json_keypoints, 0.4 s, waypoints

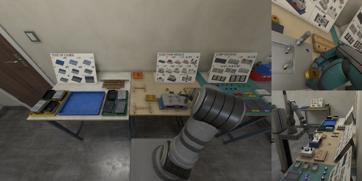R 434 -237 94, 0 1 -100, 79 -61 0, 20, tips 11 23 104, 20 55 105, 5 56 105. Base. Head 0 48. Camera 18 158 675, 67 0 -74, 0 -100 0
{"arm": {"points": [433.7, -238.1, 213.9, 418.1, -224.8, 94.0, 449.8, -249.0, 93.8], "thumb": [11.4, 23.0, 104.1], "index": [19.6, 55.4, 105.2], "middle": [5.1, 55.7, 105.3]}, "base": [0.0, 0.0, 0.000], "head": [0.000, 0.837]}

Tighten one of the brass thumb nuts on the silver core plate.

{"arm": {"points": [436.0, -236.9, 213.6, 431.5, -225.3, 93.6, 439.5, -248.8, 93.6], "thumb": [14.0, 41.1, 98.0], "index": [18.6, 47.9, 102.9], "middle": [5.2, 46.2, 102.0]}, "head": [0.002, 0.839]}
